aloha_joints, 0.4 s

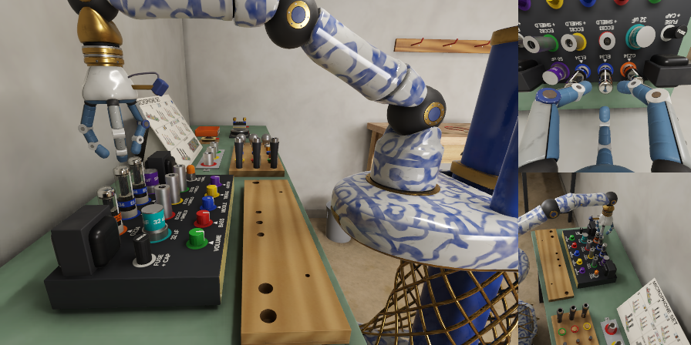R joints -9 55 -4 39 3 87 -51, 673 80 195, -1 -1 -100, 54 84 -1, 44, tips 0 -30 146, 26 15 146, -26 15 146. Torso joints 555. Base. Camera 435 577 318, -5 -95 -32, -100 5 1
[-0.156, 0.954, -0.073, 0.680, 0.055, 1.521, -0.894, 0.31, 0.000, -0.030, 0.146, 0.026, 0.015, 0.146, -0.026, 0.015, 0.146, 0.555, 0.000, 0.000, 0.000]

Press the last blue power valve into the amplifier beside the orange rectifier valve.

[-0.238, 0.580, -0.131, 1.304, 0.070, 1.276, -0.898, 0.31, 0.000, -0.030, 0.146, 0.026, 0.015, 0.146, -0.027, 0.015, 0.146, 0.554, 0.000, 0.000, 0.000]
